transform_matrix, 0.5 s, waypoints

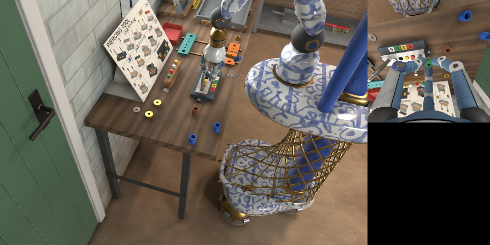R 367 75 926, 1 1 -100, 63 78 2, 12, tips 0 -14 147, 12 7 147, -12 6 146. Base. Camera 230 1047 1745, 16 -64 -75, -96 -29 5
matrix: -0.778 0.628 0.006 0.367 0.628 0.778 0.014 0.075 0.004 0.015 -1.000 0.926; gripper: 0.012; thumb: 0.000 -0.014 0.147; index: 0.012 0.007 0.147; middle: -0.012 0.006 0.146
base: 0.000 0.000 0.000

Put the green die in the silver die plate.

matrix: -0.844 0.536 0.003 0.398 0.536 0.844 0.005 -0.029 0.000 0.006 -1.000 0.931; gripper: 0.000; thumb: 0.000 -0.003 0.141; index: -0.003 -0.002 0.138; middle: 0.002 0.000 0.138
